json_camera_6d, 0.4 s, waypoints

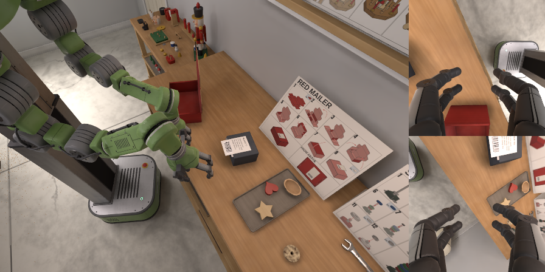R -23 120 707, 35 52 78, 94 -20 -29, 60, tips 19 -38 146, 18 38 147, -18 37 147, -18 -37 147. L -115 26 905, 3 57 82, -100 6 0, 58, tips 19 37 147, 18 -37 147, -18 -37 147, -18 37 147. Base. Camera 870, -4 -56 -82
{"right": {"position": [-0.023, 0.120, 0.707], "rotation": [-0.006, -0.831, 0.556, 0.935, -0.202, -0.291], "gripper": 0.060, "thumb": [0.019, -0.038, 0.146], "index": [0.018, 0.038, 0.147], "middle": [-0.018, 0.037, 0.147], "ring": [-0.018, -0.037, 0.147]}, "left": {"position": [-0.115, 0.026, 0.905], "rotation": [0.050, 0.822, -0.567, -0.998, 0.059, -0.003], "gripper": 0.058, "thumb": [0.019, 0.037, 0.147], "index": [0.018, -0.037, 0.147], "middle": [-0.018, -0.037, 0.147], "ring": [-0.018, 0.037, 0.147]}, "base": [0.000, 0.000, 0.000]}

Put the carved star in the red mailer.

{"right": {"position": [-0.022, 0.120, 0.707], "rotation": [0.001, -0.830, 0.557, 0.936, -0.195, -0.292], "gripper": 0.060, "thumb": [0.019, -0.038, 0.147], "index": [0.018, 0.038, 0.146], "middle": [-0.018, 0.038, 0.147], "ring": [-0.018, -0.038, 0.147]}, "left": {"position": [-0.115, 0.026, 0.905], "rotation": [0.036, 0.826, -0.563, -0.999, 0.050, 0.010], "gripper": 0.058, "thumb": [0.019, 0.037, 0.147], "index": [0.018, -0.037, 0.147], "middle": [-0.018, -0.037, 0.147], "ring": [-0.018, 0.037, 0.147]}, "base": [0.034, -0.095, 0.067]}
